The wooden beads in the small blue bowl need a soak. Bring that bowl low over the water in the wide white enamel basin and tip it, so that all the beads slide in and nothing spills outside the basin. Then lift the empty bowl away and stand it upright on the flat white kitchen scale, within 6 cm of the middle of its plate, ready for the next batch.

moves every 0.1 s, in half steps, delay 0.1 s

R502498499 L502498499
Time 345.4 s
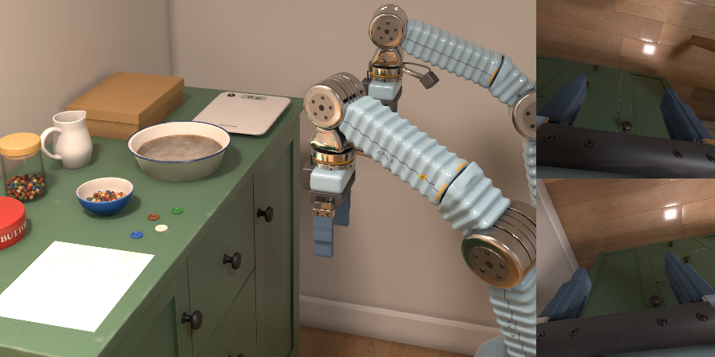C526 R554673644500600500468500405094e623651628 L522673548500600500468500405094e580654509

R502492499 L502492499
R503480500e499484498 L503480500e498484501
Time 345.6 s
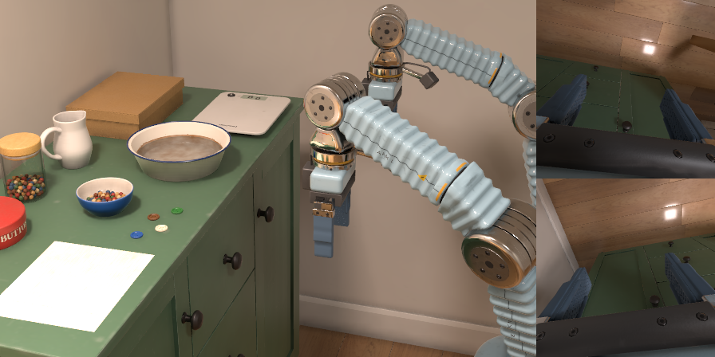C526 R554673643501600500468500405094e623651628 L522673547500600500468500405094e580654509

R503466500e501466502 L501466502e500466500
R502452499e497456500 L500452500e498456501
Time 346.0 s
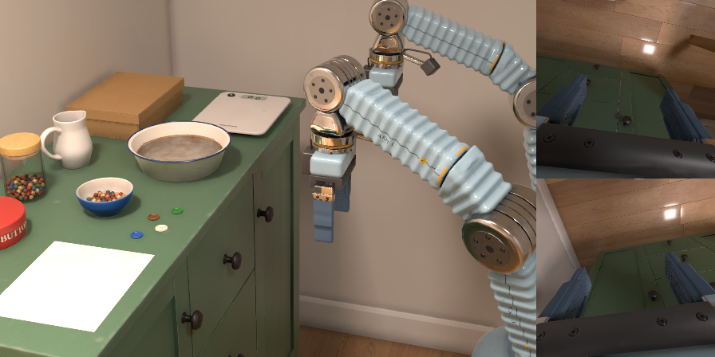C526 R554665643501600500468500405094e623645628 L522665548500600500468500405094e580648510

R503452500e497458500 L503452500e497458503
R503456500e500458500 L502454499e498458501
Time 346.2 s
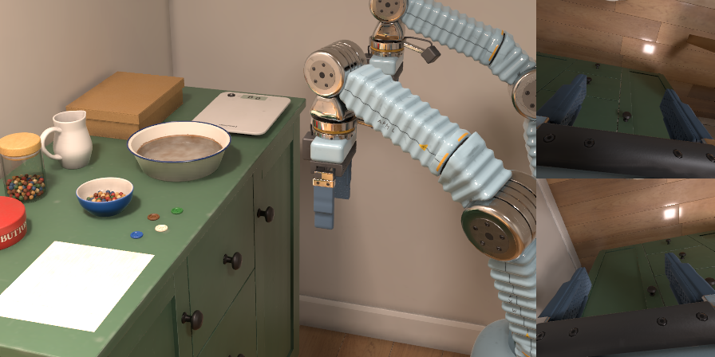C526 R554660644500600500468500405094e622641628 L522660548500600500468500405094e579643510

R503458500e500458500 L502458499e500458500
R502458499e500458500 L503458500e500458500
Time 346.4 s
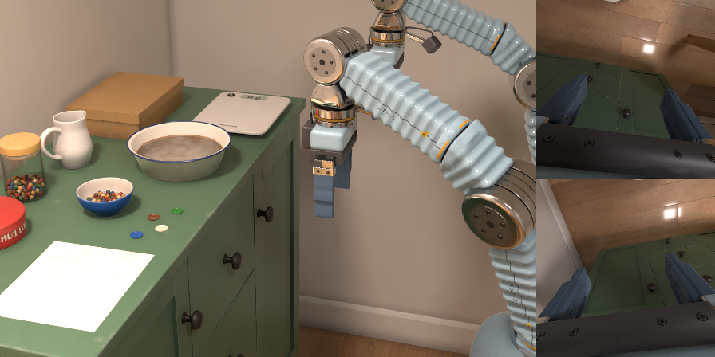C526 R554655644500600500468500405094e622636628 L522655548500600500468500405094e579639510

R502460499e501458502 L503460500e500458497
R502470499e507458502 L502470499e505458493
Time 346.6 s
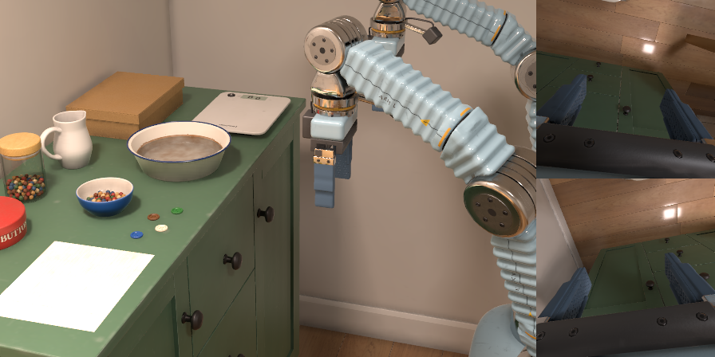C526 R554651644501600500468500405094e622631628 L522651548500600500468500405094e579634510

hold
hold
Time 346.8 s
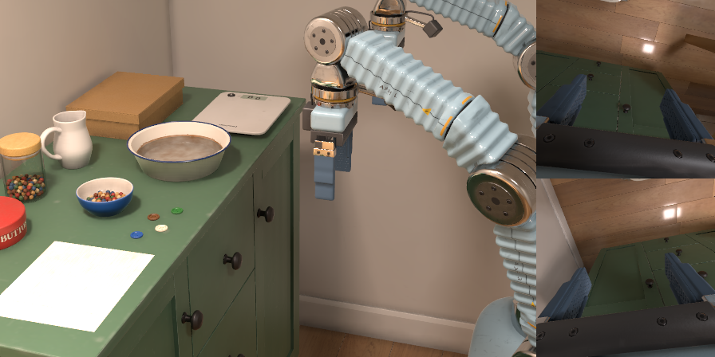C526 R554648643501600500468500405094e623627628 L522648547500600500468500405094e580629509

hold
hold
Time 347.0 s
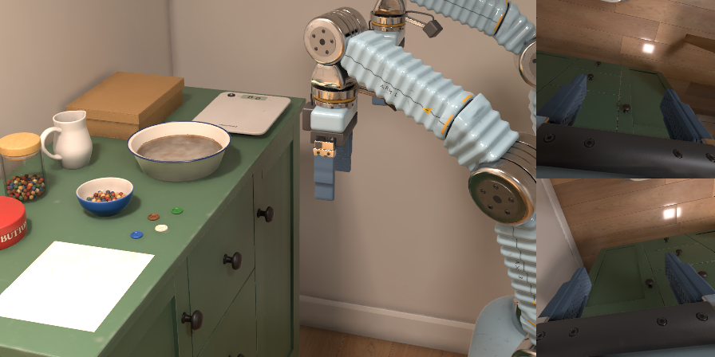C526 R554649643501600500468500405094e623626628 L522649547500600500468500405094e580629509

hold
L482496507
L460496514501498504500
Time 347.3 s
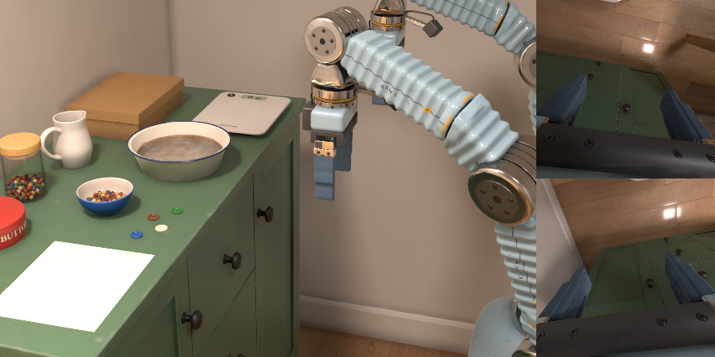C526 R554649643501600500468500405094e623626628 L522649547500600500468500405094e580629509

L435500524503498507500
R503496500 L419502530504496512500
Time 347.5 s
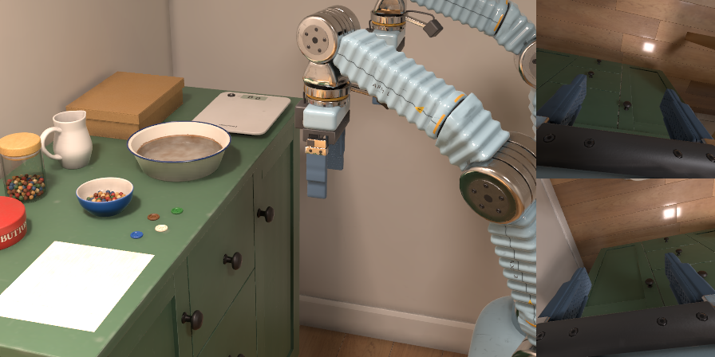C526 R554649643500600500468500405094e623626628 L517648549499600500469500405094e577630512

L407506534504494517500
L404506537506492523488
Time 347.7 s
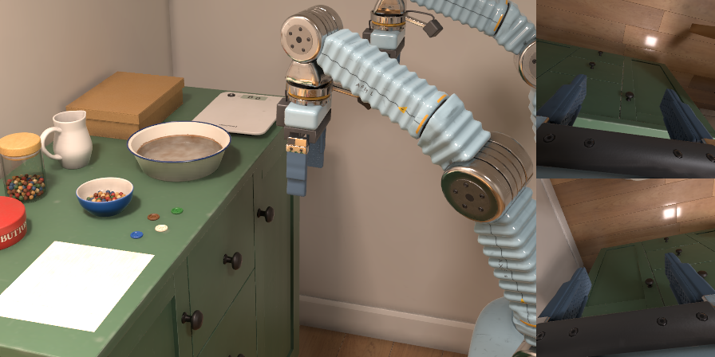C526 R554648643500600500468500405094e623626628 L509649552495600502470501405094e571632518

L404508537510490528500
L402510535511488532485
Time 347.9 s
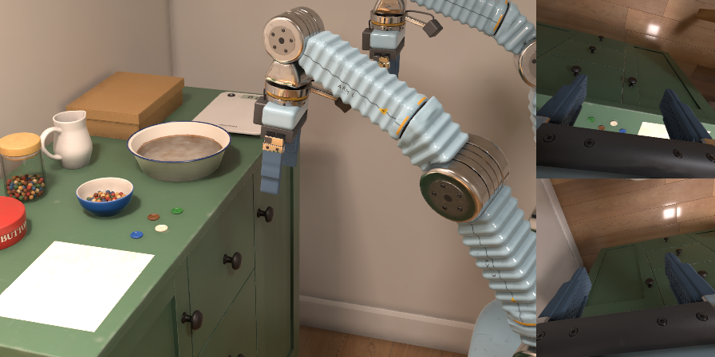C526 R554648644500600500468500405094e623626628 L498650556488599504473500404086e565635523

L410508532509488534500
L419506530511488535488
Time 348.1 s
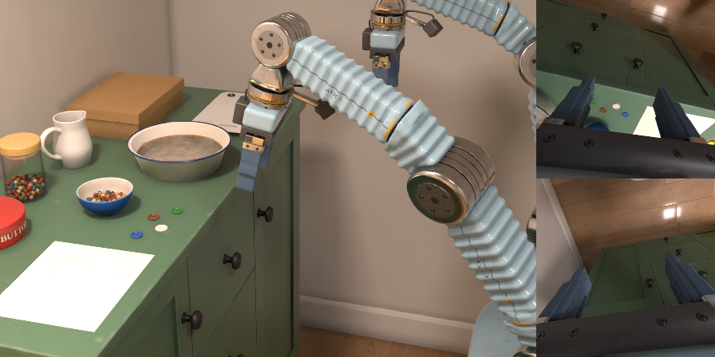C526 R554648644500600500468500405094e623626628 L488652560477597507477501403071e562637526

L425506528512488534500
L430506525512488534489
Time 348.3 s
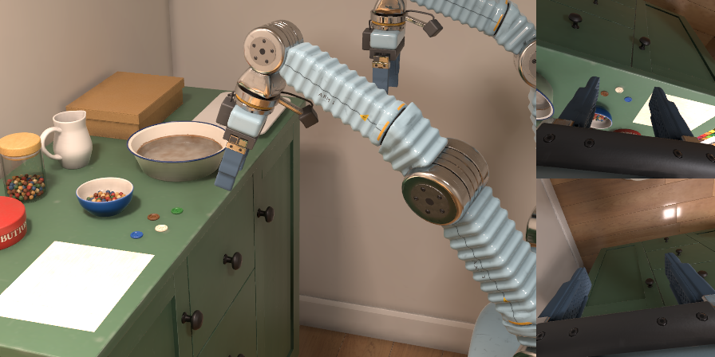C526 R554648644500600500468500405094e623626628 L479653564465593509481502402059e561638527

L432508524511488535500
L435506522511488535491
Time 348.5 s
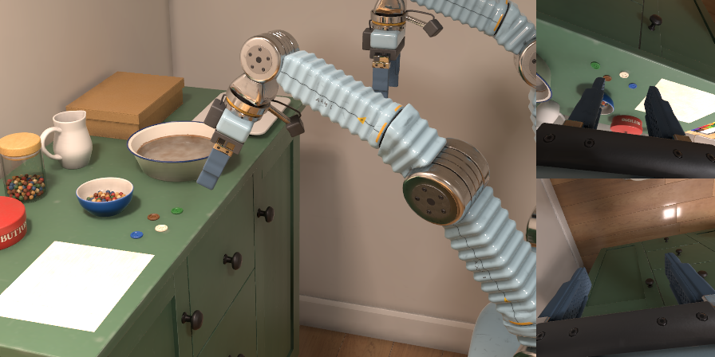C526 R554648644500600500468500405094e623626628 L471654567454588511485504401047e561638527

L437508520512488534500
L438508519512488534494
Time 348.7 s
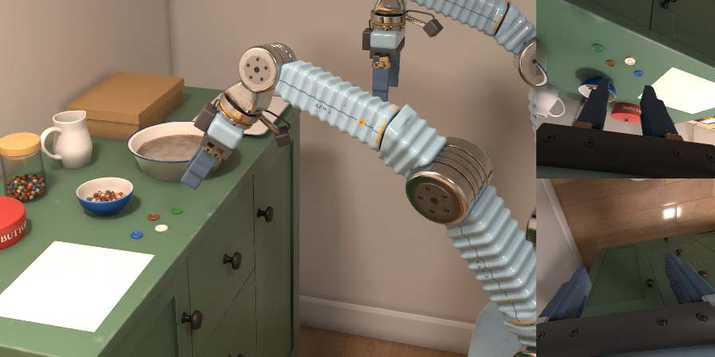C526 R554648644500600500468500405094e623626628 L463655569443581512489506401038e562637526

L438508519511490535500
L438510519511490535500
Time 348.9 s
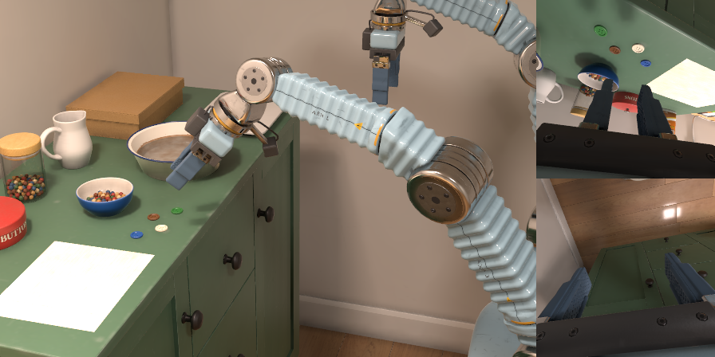C526 R554648644500600500468500405094e623626628 L457657571433573512493510401032e562637526

L440512518511490532500
L444512514510490528500
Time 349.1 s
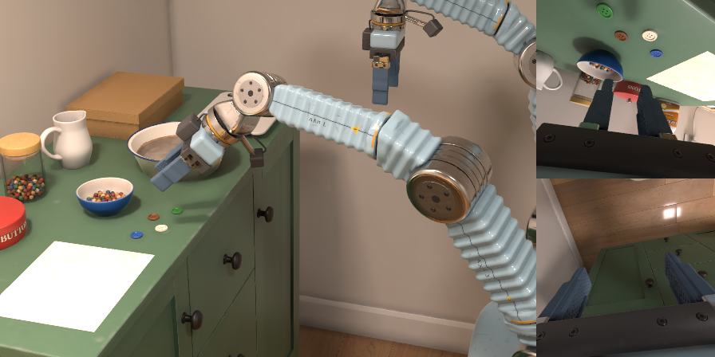C526 R554648644500600500468500405094e623626628 L450658574424564512495512401032e562637527

L454512509506492521500
L467510506504496512500
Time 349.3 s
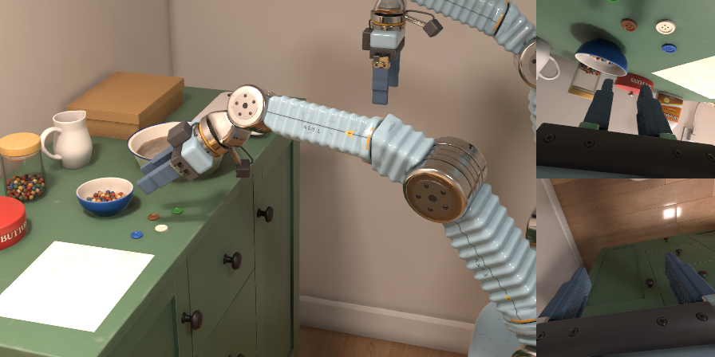C526 R554648644500600500468500405094e623626628 L443660575418556511497516401032e561639530

L481504502
hold
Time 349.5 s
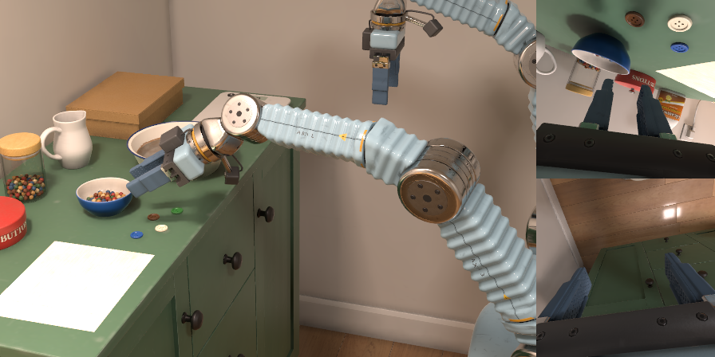C526 R554648644500600500468500405094e623626628 L439661576415552510499517401032e559640532

hold
hold
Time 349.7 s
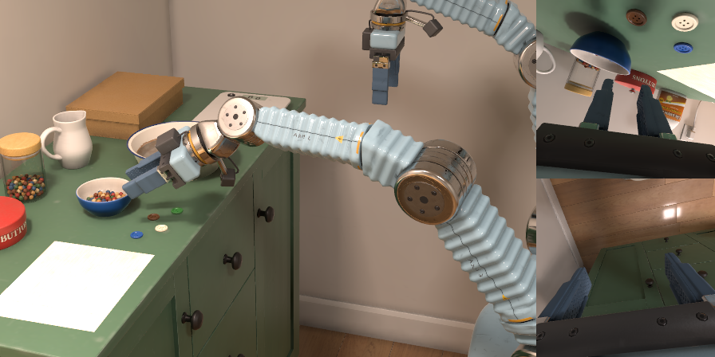C526 R554648644500600500468500405094e623626628 L438662576415551510498517402032e558641532

hold
hold
L504494499
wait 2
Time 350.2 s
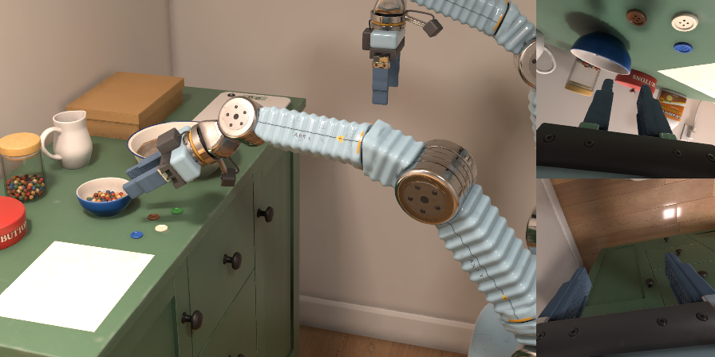C526 R554648644501600500468500405094e623626628 L438661576415551510498517402032e559640532

hold
L485496497501500502500
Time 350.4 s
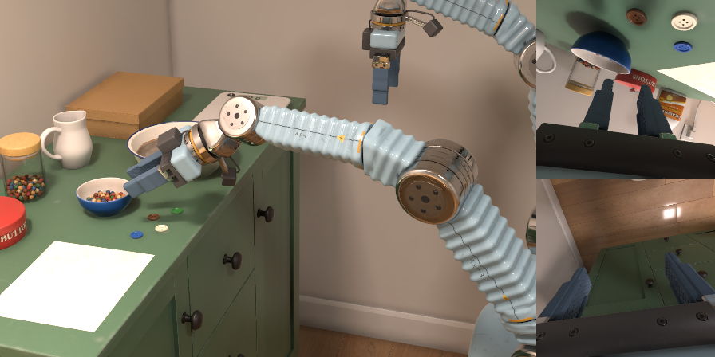C526 R554648644501600500468500405094e623626628 L439661576415551510498517402032e559640532

L466498496
L453512497
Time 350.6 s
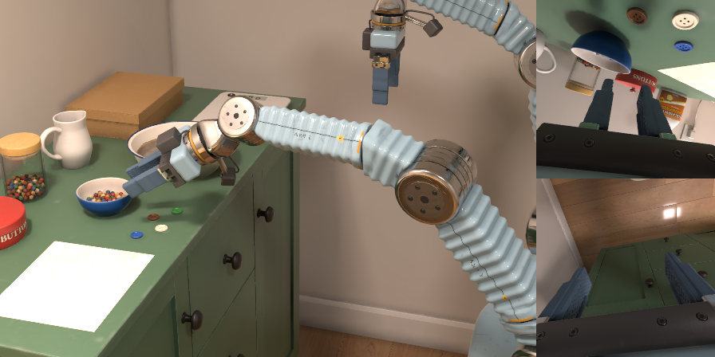C526 R554648644500600500468500405094e623626628 L437661576414551511498518402032e558641532

L450522499498500501500
L453530502
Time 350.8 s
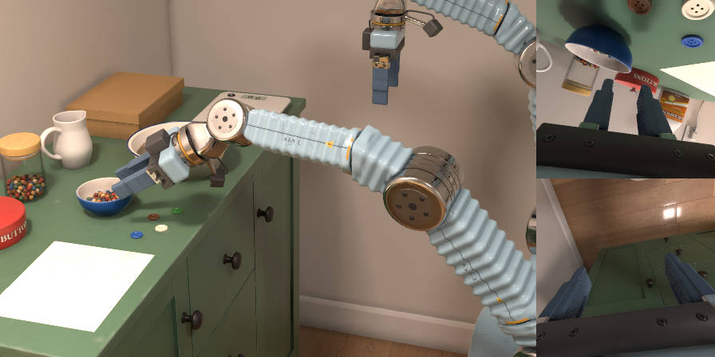C526 R554648644500600500468500405094e623626628 L432662576415551511498518402032e553645534

L458534503
L468528502501500502500
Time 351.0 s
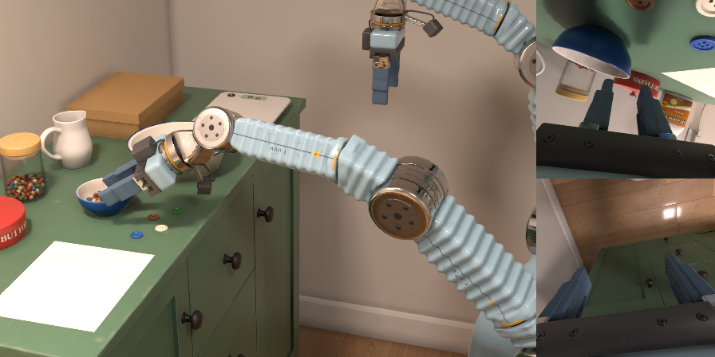C526 R554648644500600500468500405094e623626628 L427666576414551510498517401032e549650536

L478520502
L490508500
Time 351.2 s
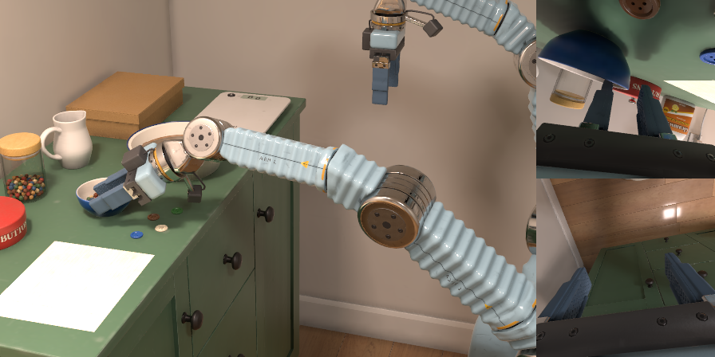C526 R554648644500600500468500405094e623626628 L423670576414551510498517402032e545654538

hold
hold
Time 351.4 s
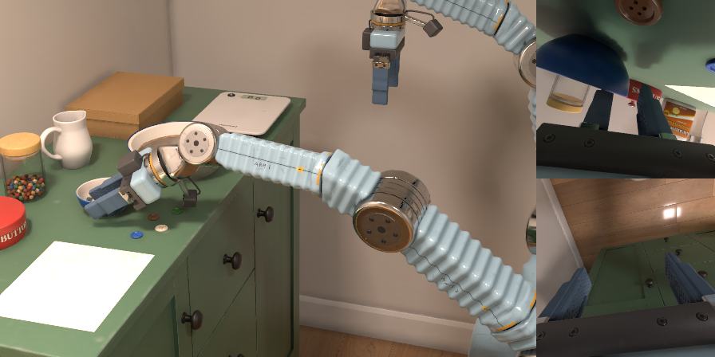C526 R554648644500600500468500405094e623626628 L421671577414550510498517402032e544656538

hold
L502496499500500500468
hold
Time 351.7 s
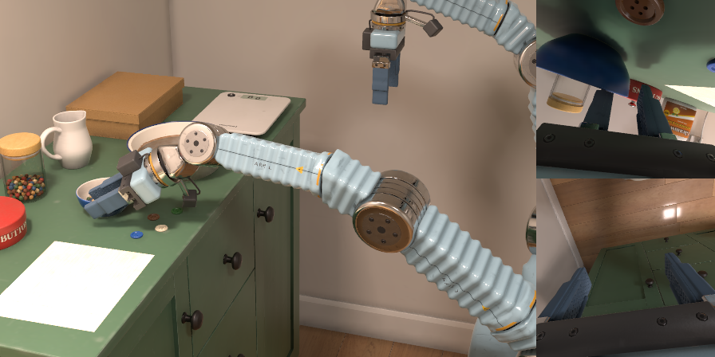C526 R554648644500600500468500405094e623626628 L421671577414550510498518402032e544656538

hold
hold
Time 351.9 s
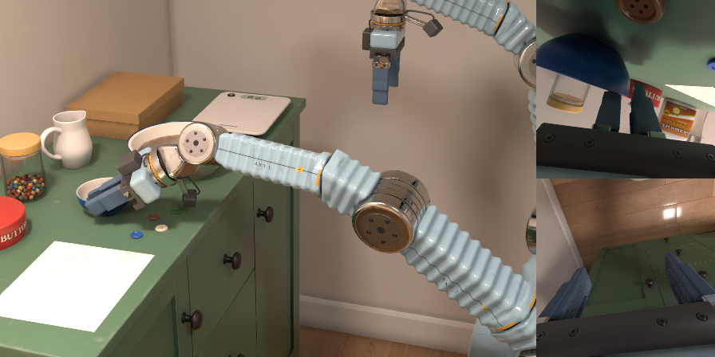C526 R554648644501600500468500405094e623626628 L421671577414550510498518402010e544656538

hold
hold
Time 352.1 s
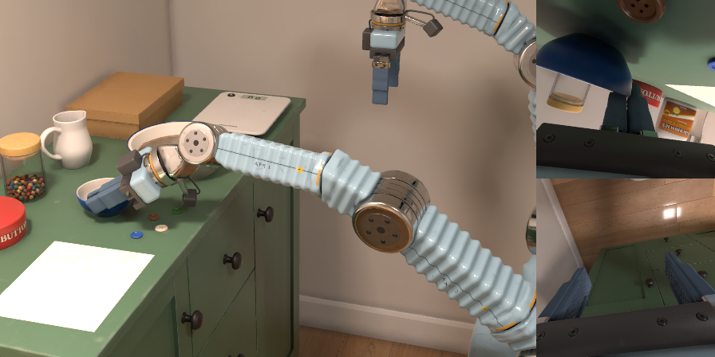C526 R554648644500600500468500405094e623626628 L421671577414550510498518402007e544656538

L504494499
L506488498
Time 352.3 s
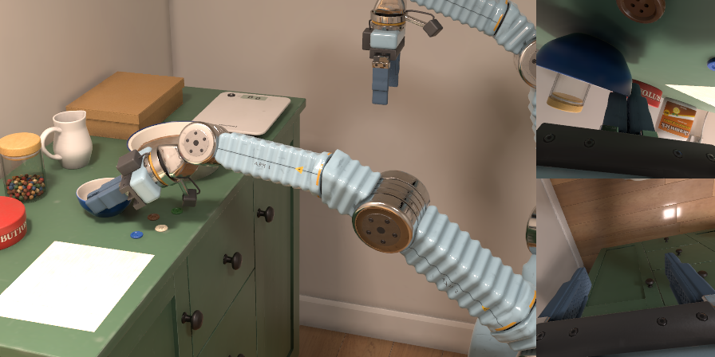C526 R554648644501600500468500405094e623626628 L421671577414550510498518402007e544656538

L509480498
L510472497
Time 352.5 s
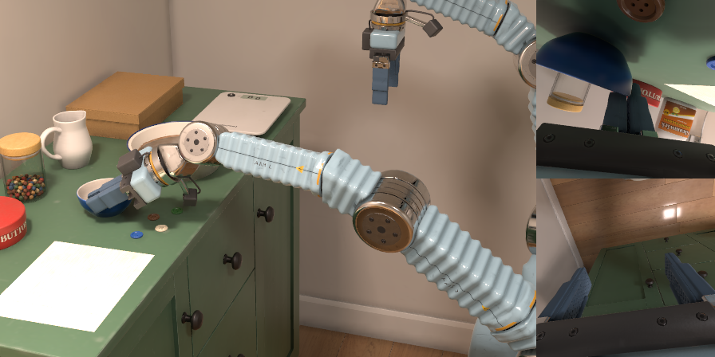C526 R554648644501600500468500405094e623626628 L422670576414550510498518402007e544655538

L510470497
L510476497
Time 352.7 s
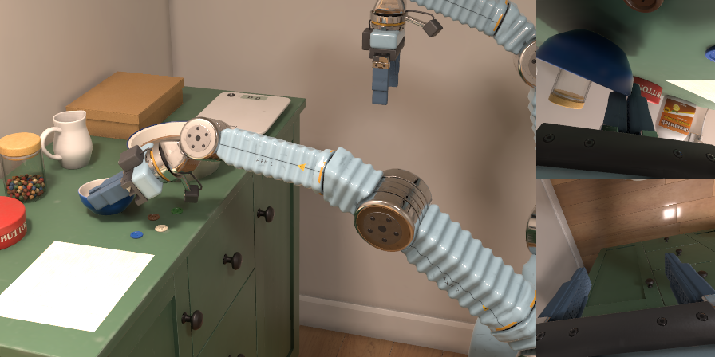C526 R554648644501600500468500405094e623626628 L423668576414551510498517401007e545655538

L506486498
hold
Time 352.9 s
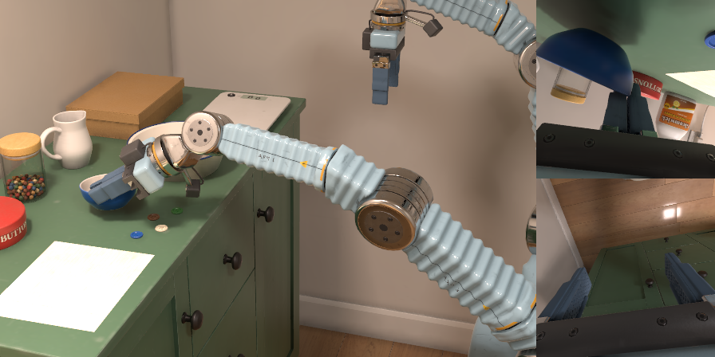C526 R554648644501600500468500405094e623626628 L423666576414550510498517402006e545654538

L502496499
hold
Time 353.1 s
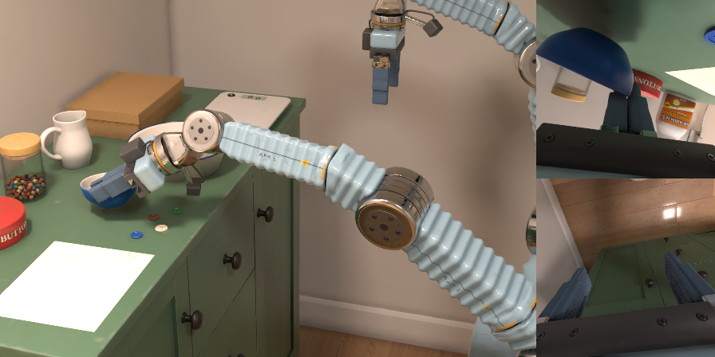C526 R554648644501600500468500405094e623626628 L423665576414550510498517402006e545654538

hold
R482496491 L519488498501502502500
R458494480500498503500 L535480495501506502500
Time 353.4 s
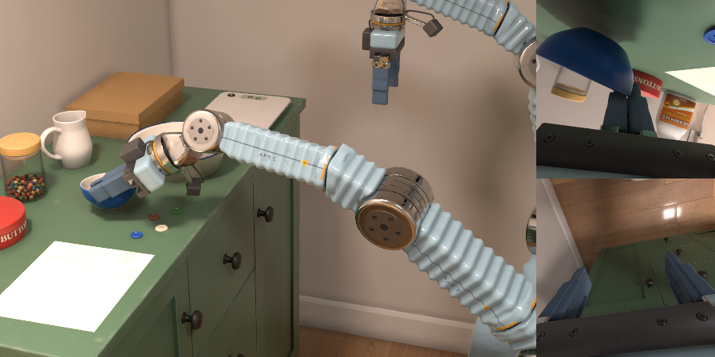C526 R554648644501600500468500405094e623626628 L423665576414550510498517402006e545654538

R435492468501496507500 L554474490504514499500
R418492459501496514500 L568474491507524499500
